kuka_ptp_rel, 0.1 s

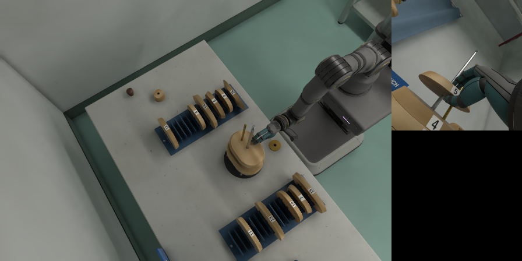R joints 0 55 -3 123 -1 -106 3, 549 -3 159, 95 0 -32, 32 0 95, 25, tips 13 20 105, 18 57 105, 4 58 105. Torso joints 484. Base. Camera 896 233 1302, -15 -33 -93, -84 54 -6

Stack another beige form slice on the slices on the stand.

PTP_REL {A1 0.07, A2 -0.33, A3 -0.10, A4 1.95, A5 -0.12, A6 -1.62, A7 0.07}
GRIP(24.2)
